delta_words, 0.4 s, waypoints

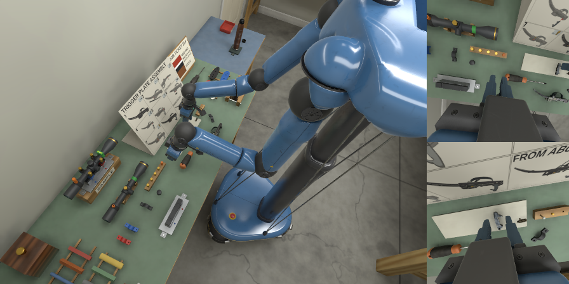R -11 1093 833, -1 100 0, 39 0 92, 34. L -64 957 535, -23 97 11, 39 -1 92, 12. Base. Camera 1150, 10 84 54, 99 -12 0

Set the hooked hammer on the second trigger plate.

R down 10 tipright 1 L right 0 tipaway 0 B500501500
